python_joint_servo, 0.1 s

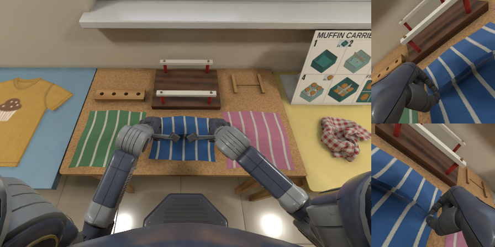R joints 80 23 -121 118 -6 -79 50, 384 -99 14, 0 5 -100, 100 -3 0, 0, tips 16 39 123, 16 55 124, 7 45 62, -10 43 56, -22 42 51. L joints -29 -9 7 118 -9 -73 21, 389 105 15, 0 -5 -100, -100 4 0, 0, tips 16 -38 123, 16 -55 124, 6 -45 63, -10 -43 56, -22 -42 51. Torso joints 538. Base. Head 0 60. Camera 98 0 622, 50 0 -87, 0 -100 0
right.servo_j([1.391, 0.402, -2.105, 2.061, -0.106, -1.378, 0.881])
right.gripper.move(0.000)
right.move_thumb(0.016, 0.039, 0.123)
right.move_index(0.016, 0.055, 0.124)
right.move_middle(0.007, 0.045, 0.062)
right.move_ring(-0.010, 0.043, 0.056)
right.move_little(-0.022, 0.042, 0.051)
left.servo_j([-0.511, -0.159, 0.131, 2.061, -0.155, -1.280, 0.368])
left.gripper.move(0.000)
left.move_thumb(0.016, -0.038, 0.123)
left.move_index(0.016, -0.055, 0.124)
left.move_middle(0.006, -0.045, 0.063)
left.move_ring(-0.010, -0.043, 0.056)
left.move_little(-0.022, -0.042, 0.051)
torso.move(0.538)
base.move(0.000, 0.000, 0.000)
head.move(0.001, 1.049)

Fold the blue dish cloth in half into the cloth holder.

right.servo_j([1.389, 0.401, -2.101, 2.066, -0.104, -1.384, 0.877])
right.move_thumb(0.016, 0.051, 0.119)
right.move_index(0.018, 0.044, 0.120)
right.move_ring(-0.010, 0.044, 0.055)
right.move_little(-0.021, 0.041, 0.051)
left.servo_j([-0.511, -0.156, 0.130, 2.062, -0.156, -1.287, 0.367])
left.move_thumb(0.016, -0.049, 0.120)
left.move_index(0.018, -0.044, 0.120)
left.move_ring(-0.010, -0.044, 0.055)
